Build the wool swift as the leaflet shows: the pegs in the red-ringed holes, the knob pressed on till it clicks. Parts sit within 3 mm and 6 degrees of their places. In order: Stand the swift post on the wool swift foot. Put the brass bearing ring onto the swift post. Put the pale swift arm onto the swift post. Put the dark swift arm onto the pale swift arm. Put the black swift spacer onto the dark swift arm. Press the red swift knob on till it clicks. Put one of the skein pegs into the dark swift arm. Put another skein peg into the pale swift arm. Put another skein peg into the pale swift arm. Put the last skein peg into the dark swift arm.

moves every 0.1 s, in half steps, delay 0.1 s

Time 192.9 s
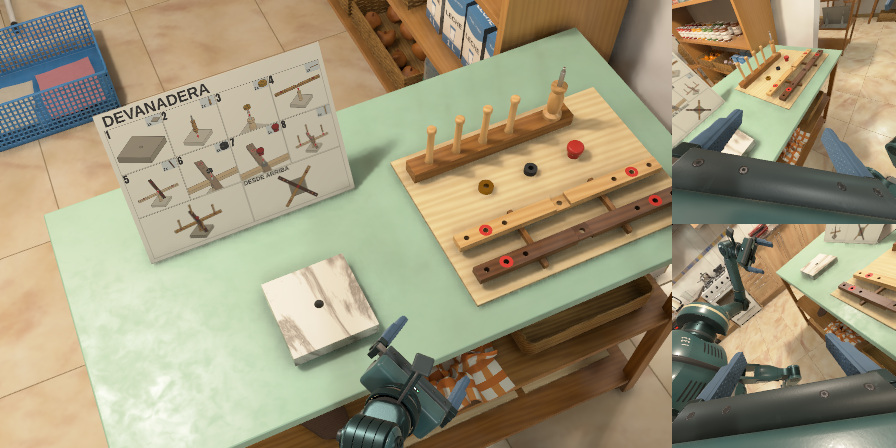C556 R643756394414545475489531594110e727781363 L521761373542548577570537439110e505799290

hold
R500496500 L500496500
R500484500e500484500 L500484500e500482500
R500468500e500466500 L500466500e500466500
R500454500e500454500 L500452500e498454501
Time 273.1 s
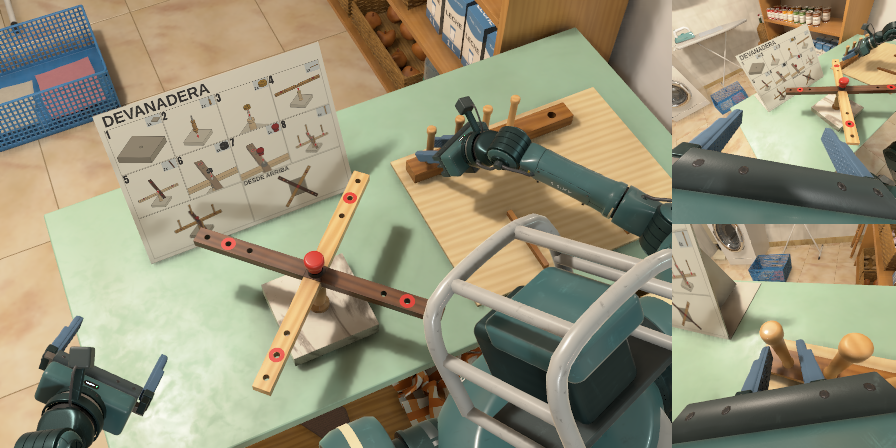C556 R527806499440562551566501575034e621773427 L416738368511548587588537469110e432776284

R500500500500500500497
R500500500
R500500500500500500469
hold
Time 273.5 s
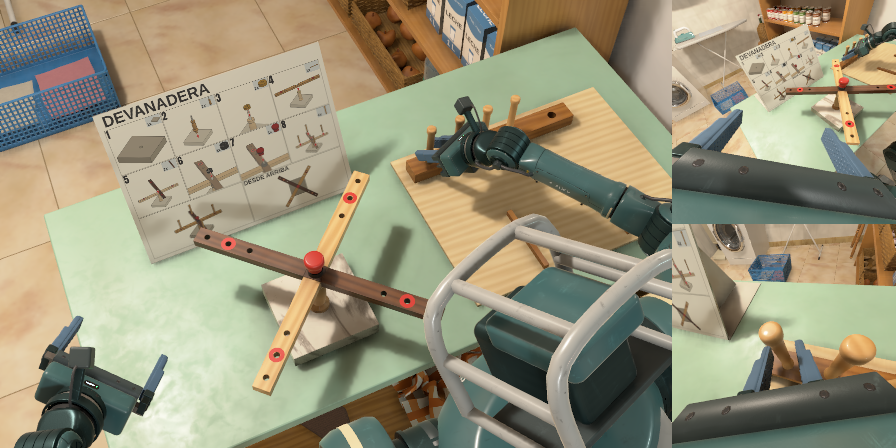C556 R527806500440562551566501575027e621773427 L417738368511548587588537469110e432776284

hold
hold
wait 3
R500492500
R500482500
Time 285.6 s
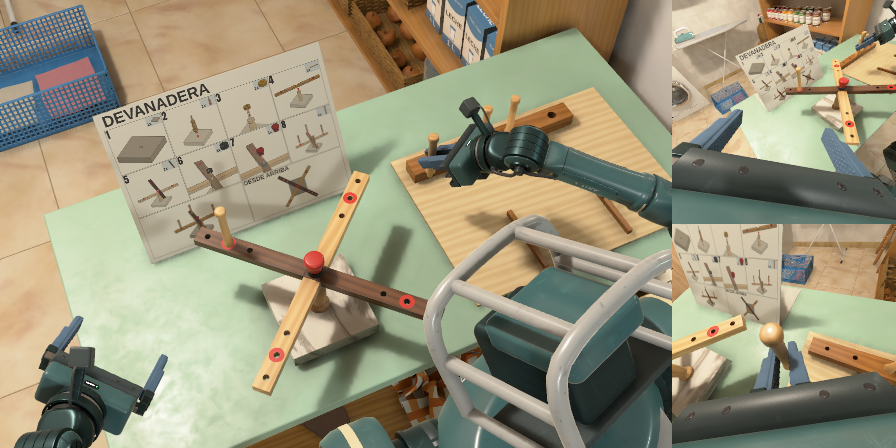C556 R523781472432561541552501585013e630765426 L417738368511548587588537469110e432776284

R444472408500478500500
R443474408500478500500e465492516
R441476409500478500500
R439476409500478500500
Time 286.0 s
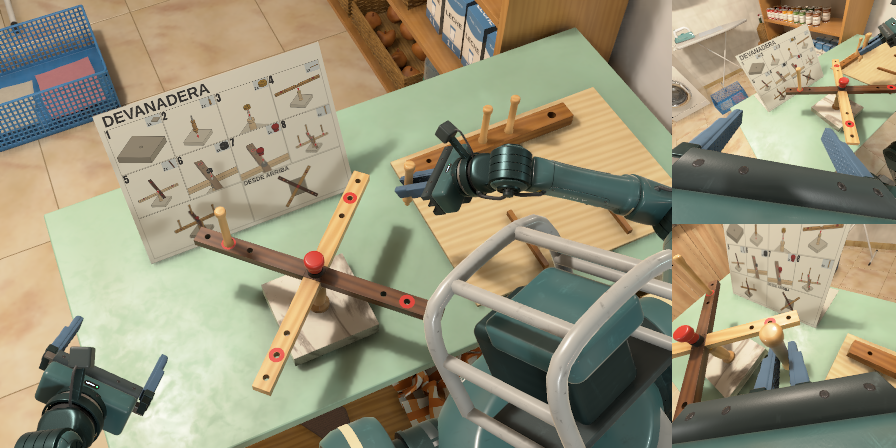C556 R511774452427561530539500592013e624765429 L417738368511548587588537469110e432776284

R437480412498478501500
R435482412500478500500
R433486413500476500500
R430490414500478500500
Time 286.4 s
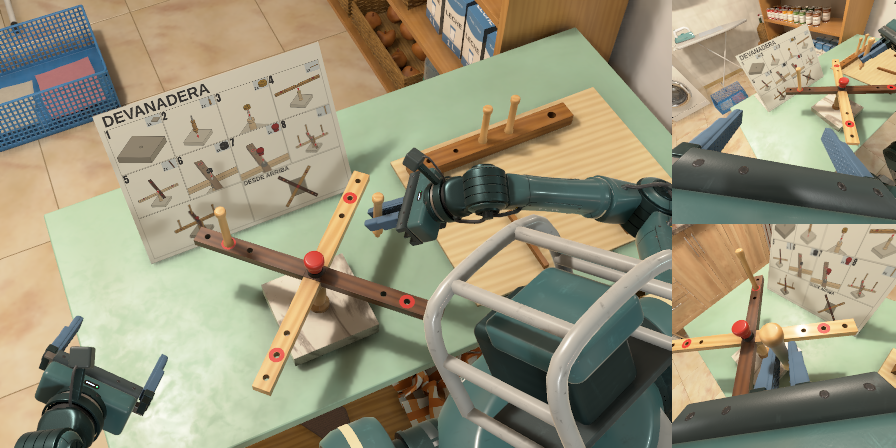C556 R497770432423561518522500597013e611764433 L417738368511548587588537469110e432776284

R428492417500478500500
R428494417500478500500
R427496419500478500500e420492496
R424498418501476502500e418490490
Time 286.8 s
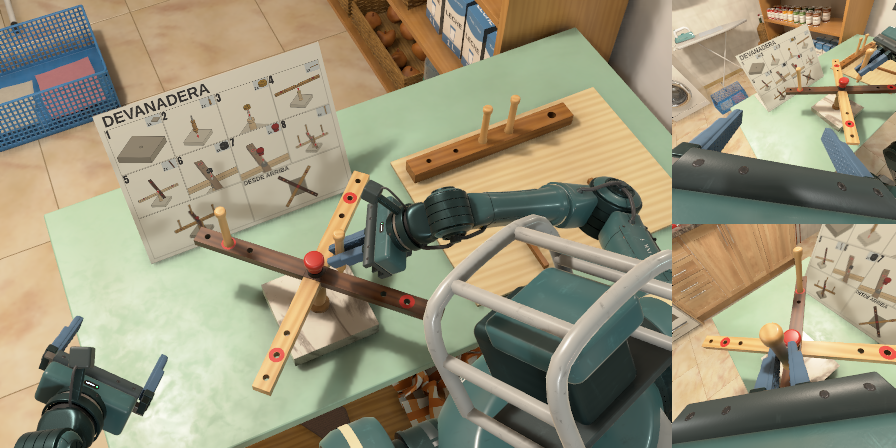C556 R482768413421561504506500600013e594764433 L417738368511548587588537469110e432776284

R423498420501476502500
R425500421500478500500
R429500425500480500500
R432500430501480502500
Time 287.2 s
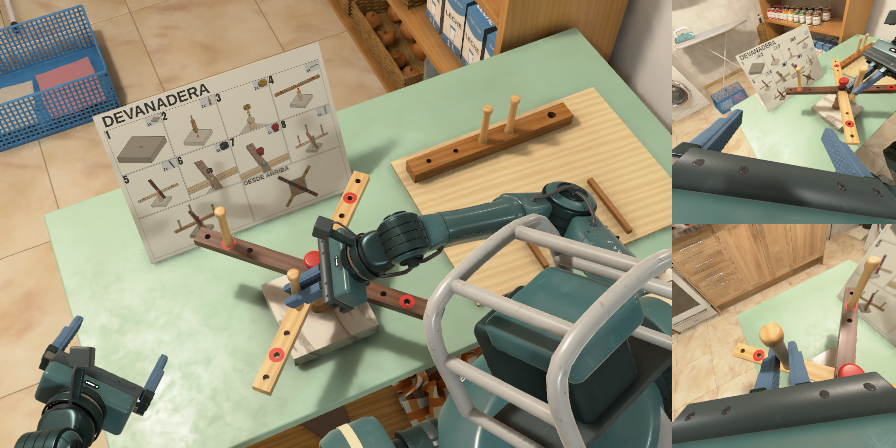C556 R466768396422561491489500599013e576762430 L416738368511548587588537469110e432776284

R447500445501484502500
R464500462498490501500
R484500482
R496500495500498500500
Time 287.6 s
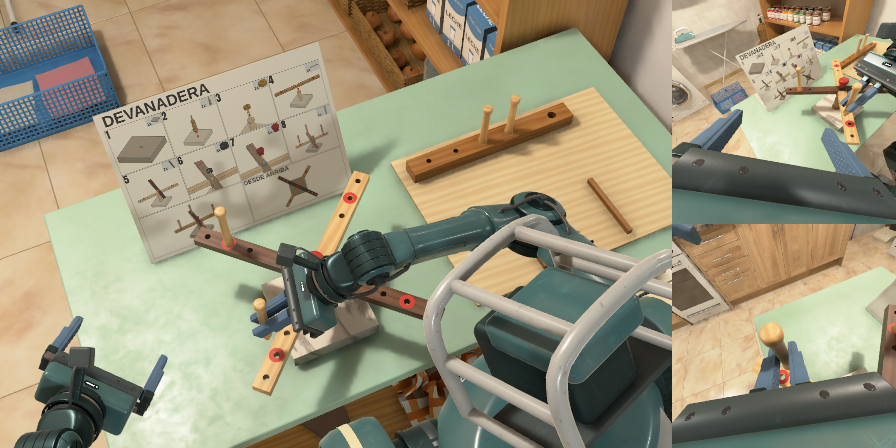C556 R455768385423561483479501598013e563761425 L416738368511548587588537469110e432776284

hold
hold
R509508493
R515516485
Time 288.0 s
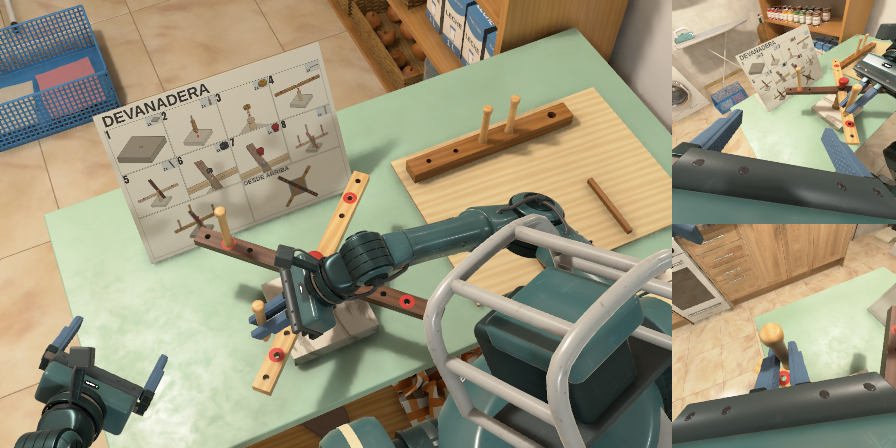C556 R455768384423561482478500598013e562761424 L416738368511548587588537469110e432776284

R516522483
R513526486
R508524491
R503516497
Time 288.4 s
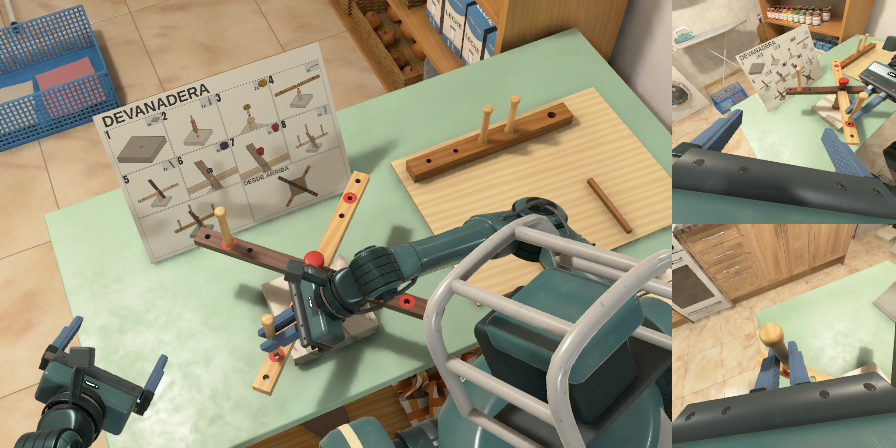C556 R459773381423561483478500598013e564764424 L417738368511548587588537469110e432776284

R500516500
R500518500
R501518502
R501514502
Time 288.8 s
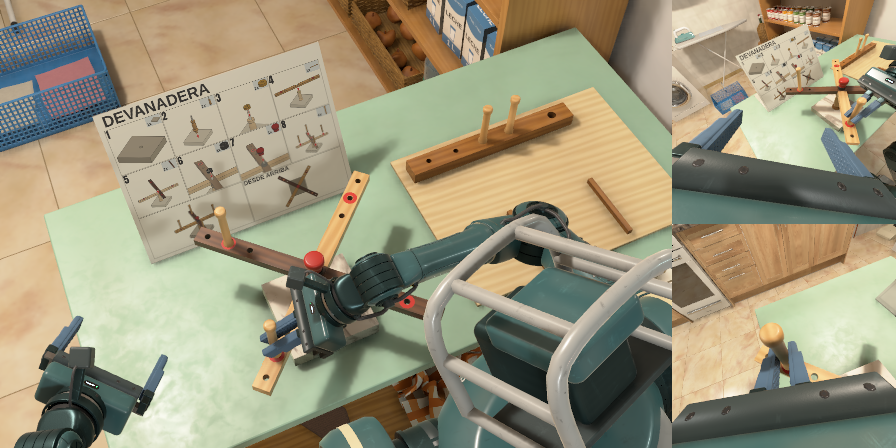C556 R459777381423561483478500598013e565766424 L416738368511548587588537469110e432776284

R501510502
R501506502
hold
hold
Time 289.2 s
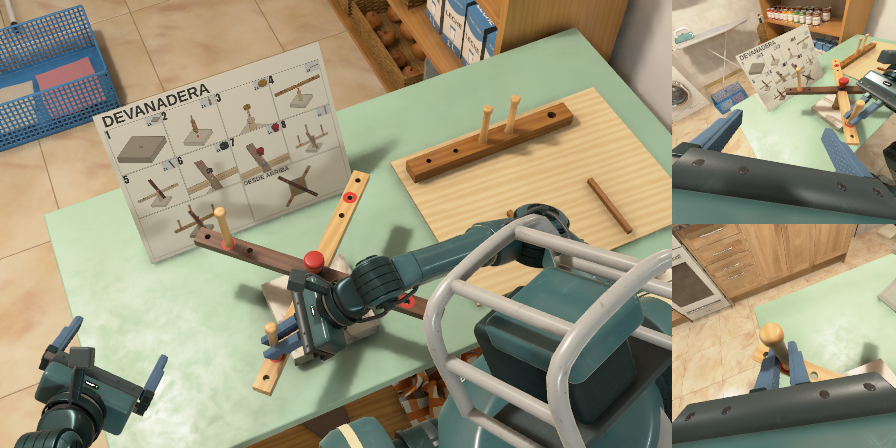C556 R459779381423561482478500598013e566768424 L417738368511548587588537469110e432776284

hold
R500500500500500500519
hold
hold
hold
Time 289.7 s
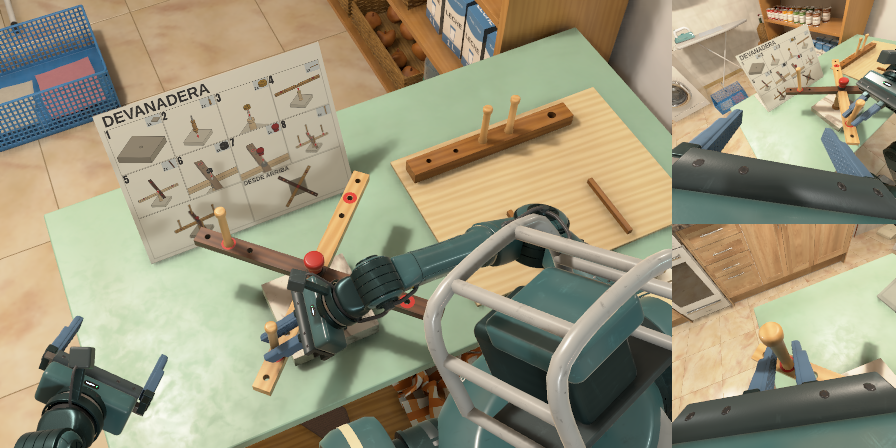C556 R459779381423561482478500598027e566768424 L417738368511548587588537469110e432776284

hold
hold
hold
hold
R513488502
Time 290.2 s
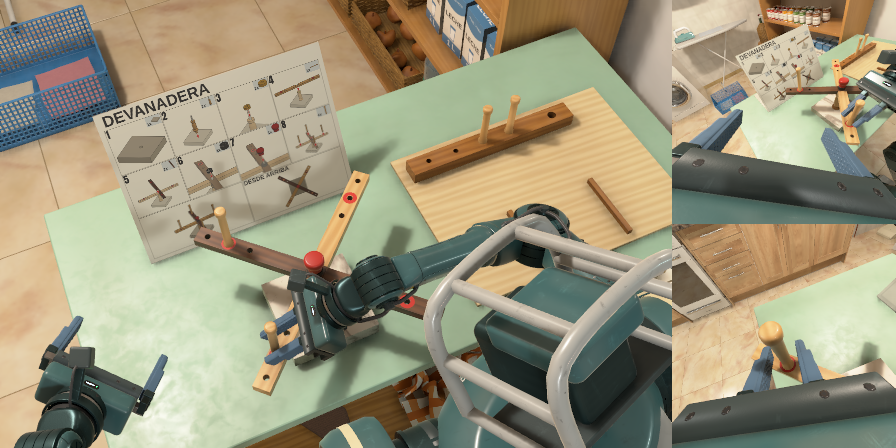C556 R459779381423561482478500598032e566768424 L417738368511548587588537469110e432776284

R531476508
R556464519500504500500
R571460532500506500500
R578476553500514500500
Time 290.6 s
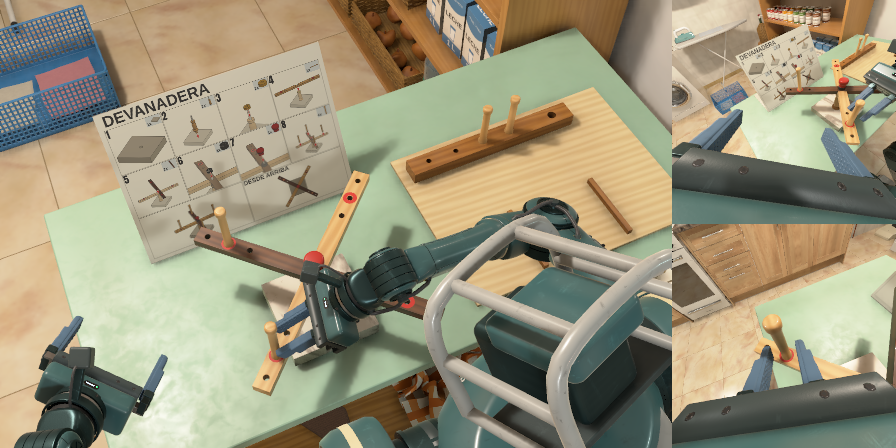C556 R465774383422561483479500598032e571766427 L416738368511548587588537469110e432776284

R577500572499520498500
R575512580499524498500
R574516583500524500503
R574518583500524500500
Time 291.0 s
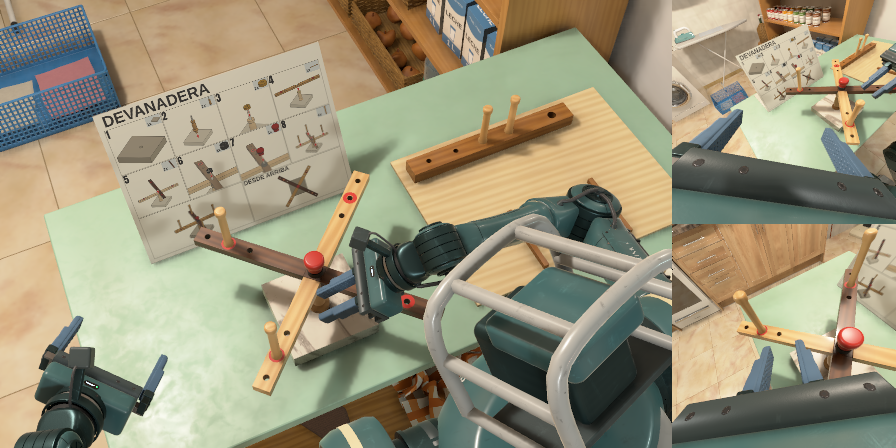C556 R482772398421561494493500600032e589766432 L417738368511548587588537469110e432776284

R574518583500526500500
R574518585499526498500e594498494
R574516585499526498500e591490491
R574516583500526500500
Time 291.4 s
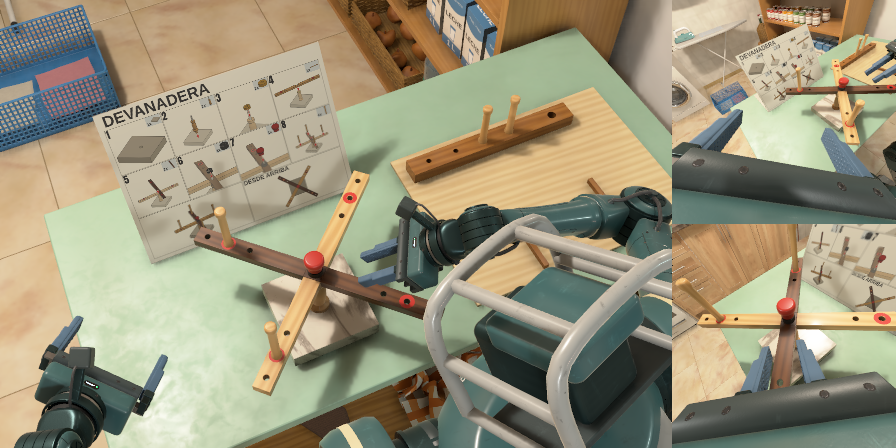C556 R498776416421561509512500599035e610768431 L417738368511548587588537469110e432776284

R574516583500524500500
R574516585500524500500
R574518585500526500500
R574518585500526500500
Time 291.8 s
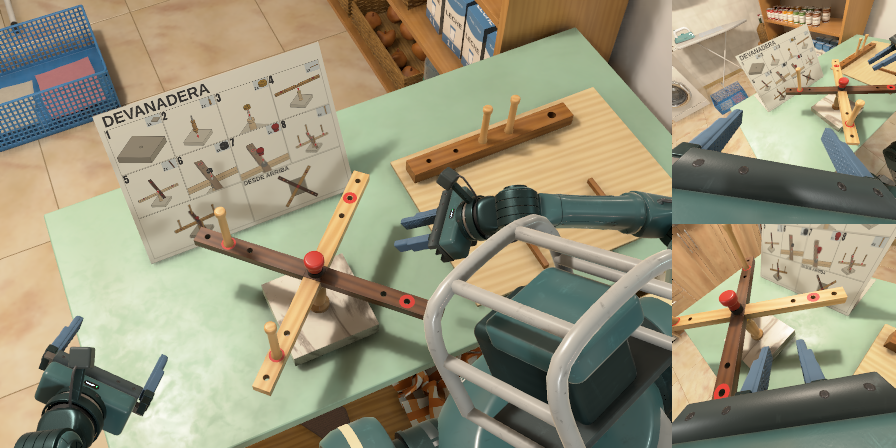C556 R514780435424561523530501595035e628767427 L417738368511548587588537469110e432776284

R574516585500526500503
R572518585500526500500
R570520586500524500500
R568520586502524499500e536482479
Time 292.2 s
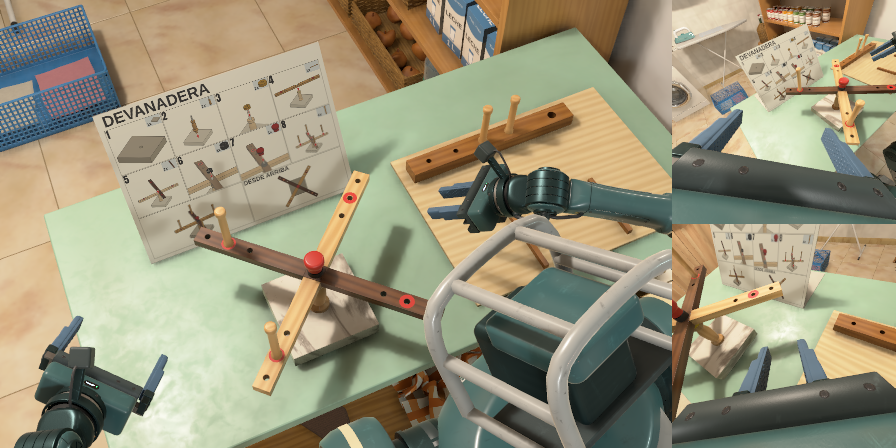C556 R530784454430561537548501588038e642765420 L417738368511548587588537469110e432776284

R567522589502524499500
R564522592500524500500
R561524591500522500500
R558526594499522498500
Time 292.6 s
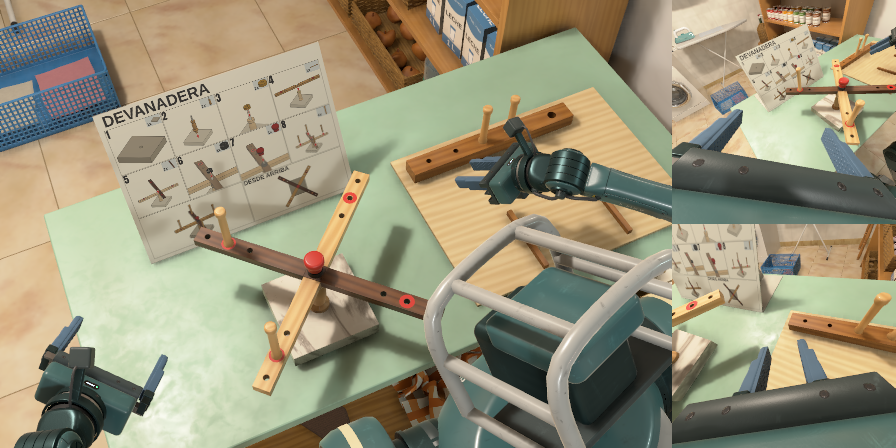C556 R544788473438561549563501578038e648762417 L417738368511548587588537469110e432776284

R554530593500522500500
R545530593500520500500
R540530588500518500500
R528522569502514499500
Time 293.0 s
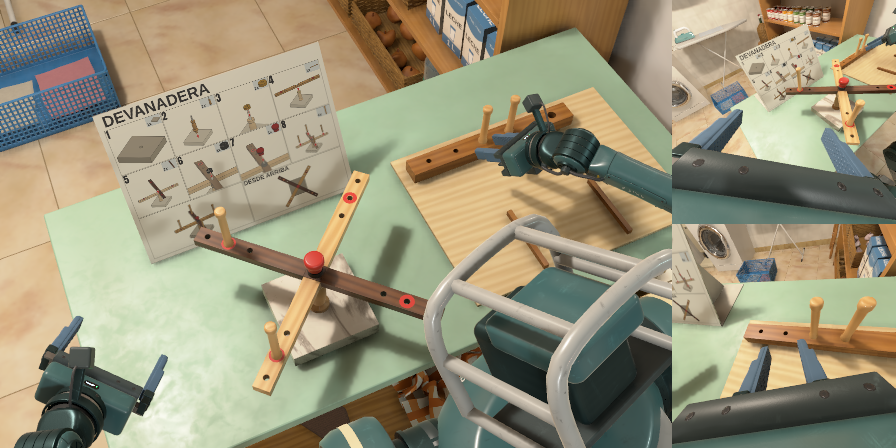C556 R556795494447562558574501567038e646764417 L417738368511548587588537469110e432776284

R520516546502510499500
R509506524
hold
hold
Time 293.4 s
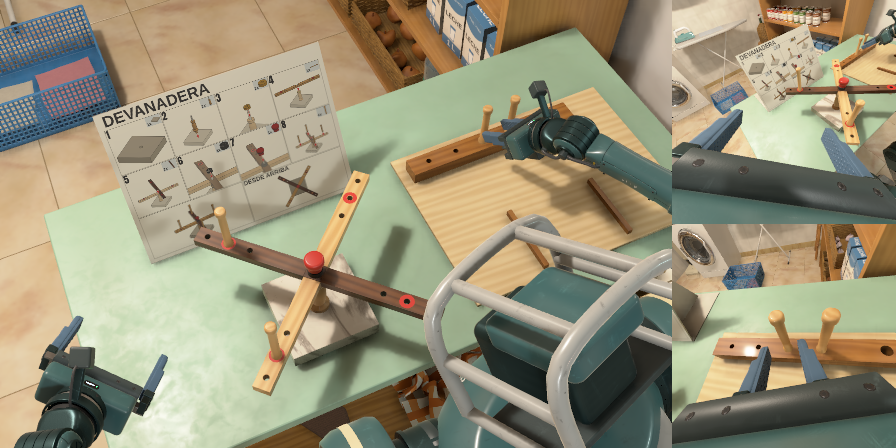C556 R560799505451561562579501562038e643765419 L417738368511548587588537469110e432776284

R499500498
R498502501
R494508508
R487514514500500500496
R484522523
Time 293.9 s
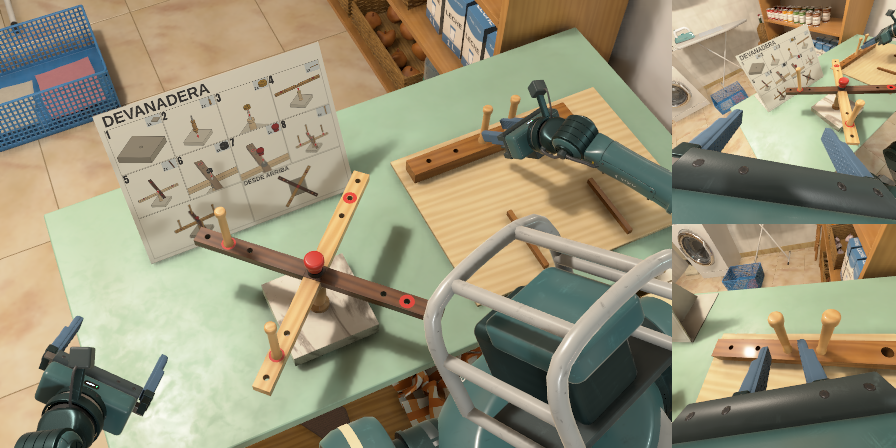C556 R559799506451561562579501562038e642766420 L417738368511548587588537469110e432776284

R479526527
R480524524
R485518519
R493510510
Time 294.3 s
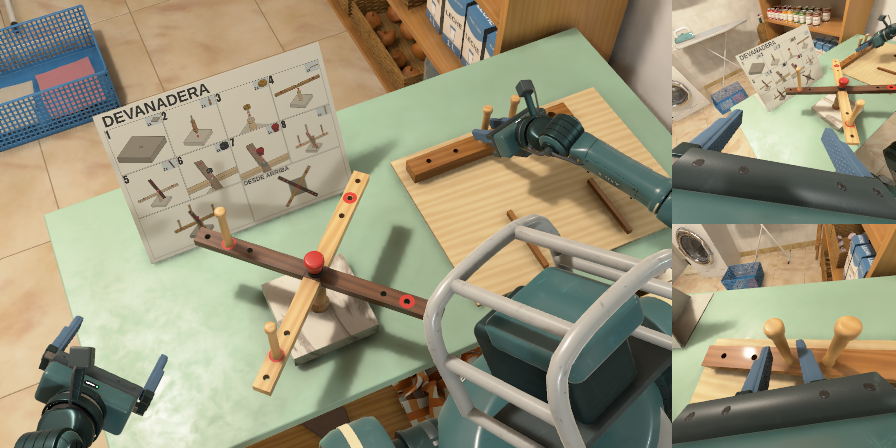C556 R555804511451561562579501562034e635769423 L416738368511548587588537469110e432776284

hold
hold
R502500499500500500466
hold
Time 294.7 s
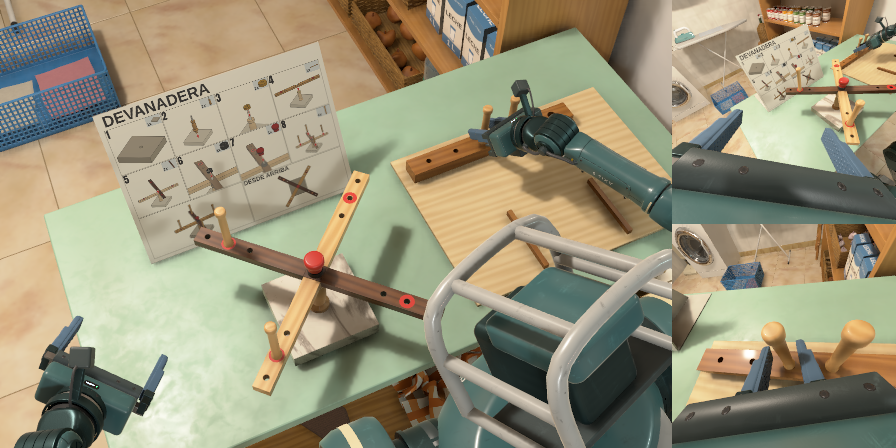C556 R554806512451561562579501562034e634769423 L417738368511548587588537469110e432776284

hold
hold
hold
hold
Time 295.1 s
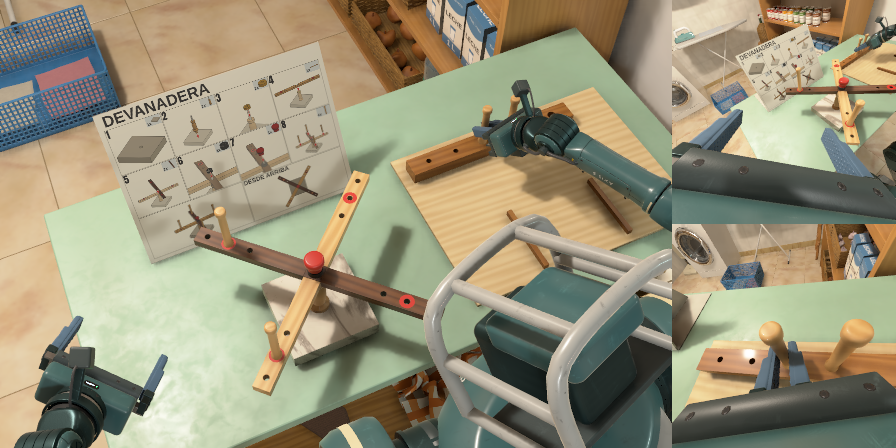C556 R554806512451561562579501562013e634769423 L417738368511548587588537469110e432776284

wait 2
R500492500
R500482500
R500472500e505484505
R498466501e505482505
R490454495500498500500e502482506
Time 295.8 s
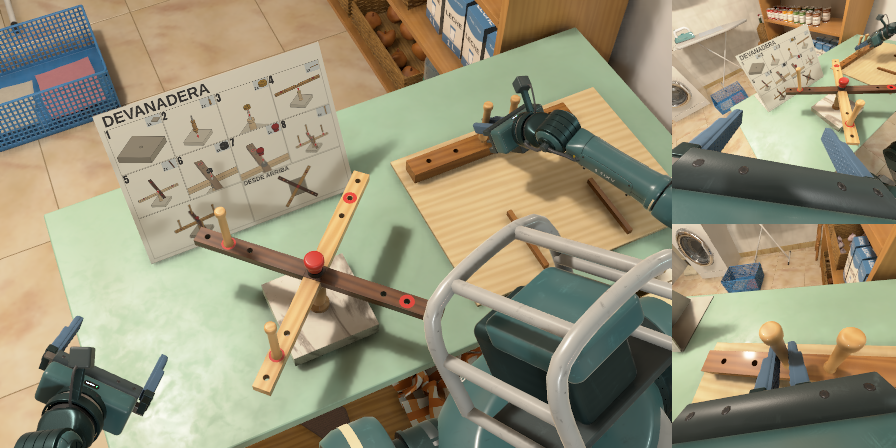C556 R554802512451561562579501562013e634768424 L417738368511548587588537469110e432776284

R479444485500496500500e500482506
R456442471500490500500e493482510
R435450454500484500500
R422456445500482500500
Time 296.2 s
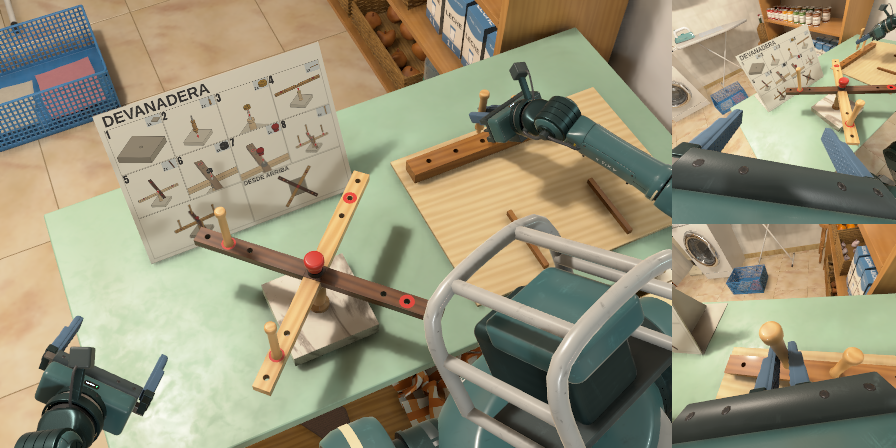C556 R549791509449561560576501565013e634764425 L417738368511548587588537469110e432776284

R417458443500480500500
R417460443500480500500
R416462441498480501500
R419468442498480501500
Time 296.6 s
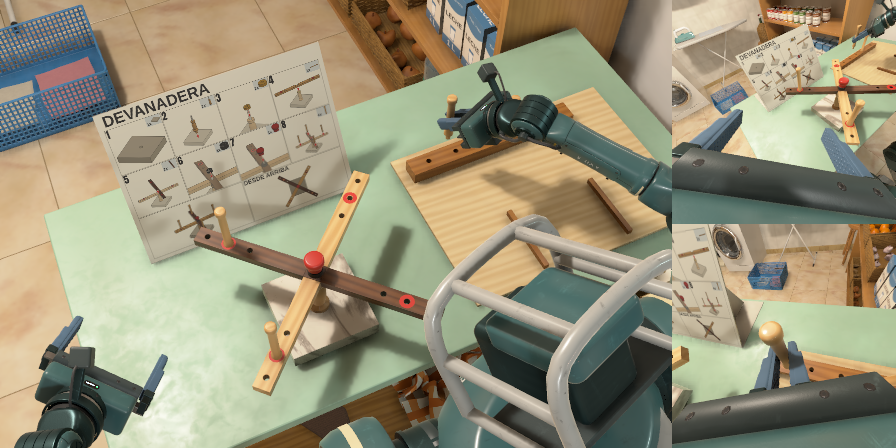C556 R532782496441561552566500575013e628762428 L417738368511548587588537469110e432776284

R415470441501480502500
R416474441500480500500
R416476439500480500500
R413478437500480500500
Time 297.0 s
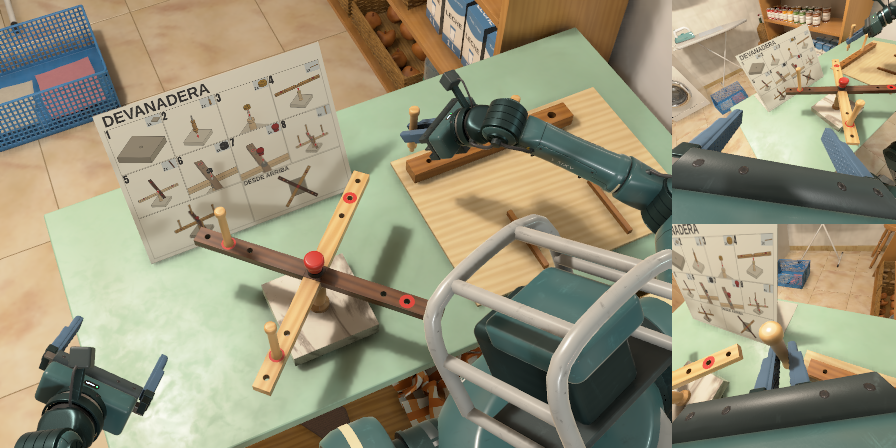C556 R514775483433561543555501584013e618762432 L417738368511548587588537469110e432776284

R413480437501480502500e441490513
R418484440501480502500e445490510
R424486447500482500500e446490507
R440490459500486500500
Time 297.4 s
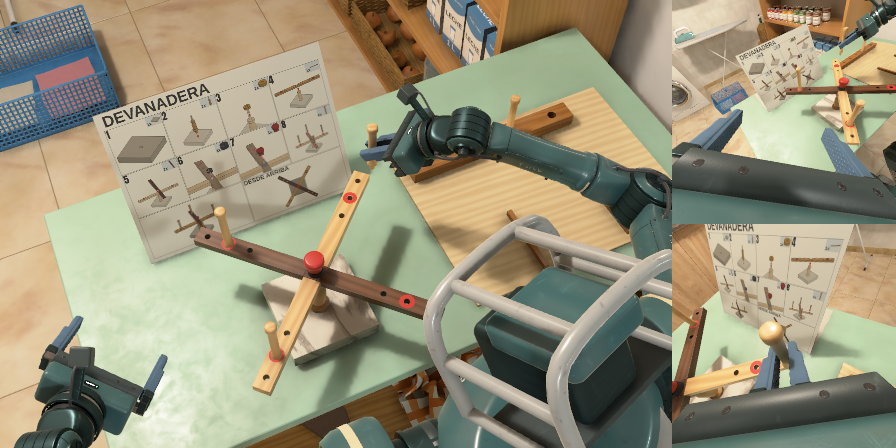C556 R496771469427561532541501591013e606760434 L416738368511548587588537469110e432776284

R461492472500490500500
R481496485
hold
hold
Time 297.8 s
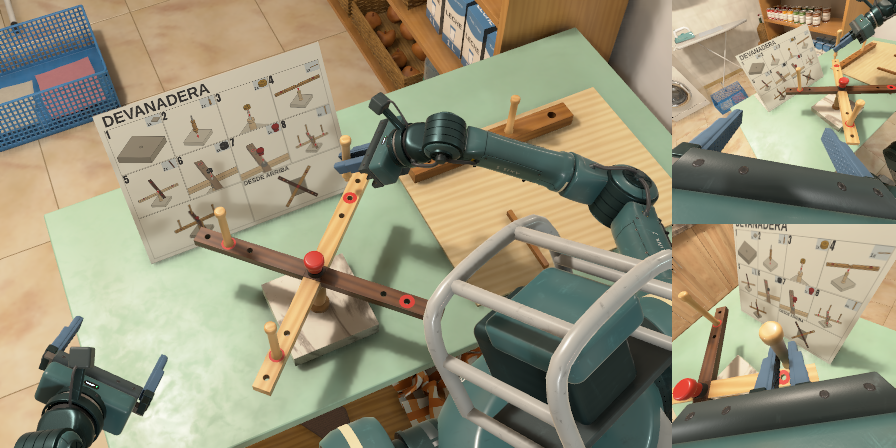C556 R487769462425561527534501594013e599759435 L416738368511548587588537469110e432776284

R500500500
R499502498
R503508489
R505514482
R507520481498500501500
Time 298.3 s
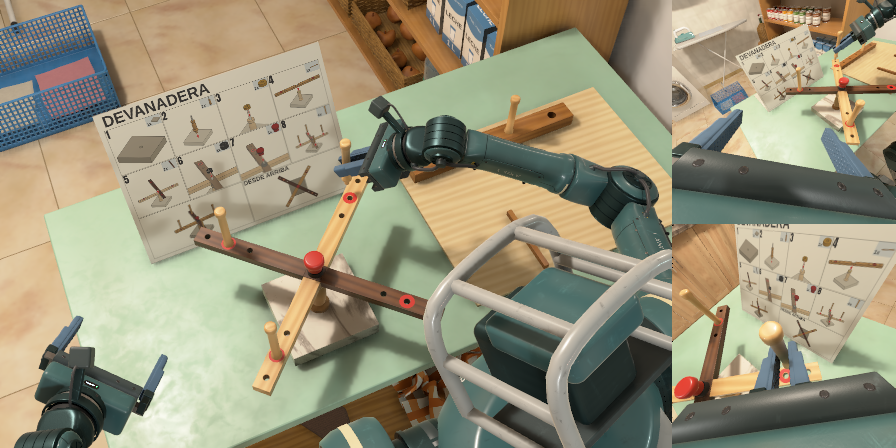C556 R487770461425561527534501594013e599759435 L416738368511548587588537469110e432776284

R506524484
R504522491
R501516498
R500516500
